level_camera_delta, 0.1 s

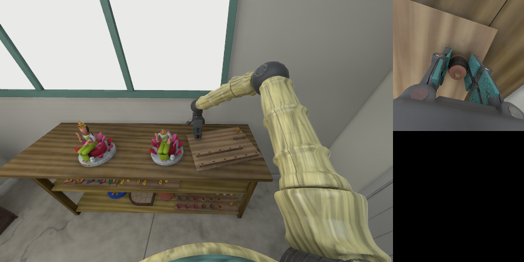R 7 663 812, 1 100 0, -22 0 97, 36. Base. Head -19 38. Camera 702, 0 61 79, 100 0 0

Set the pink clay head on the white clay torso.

R498489499500502500491
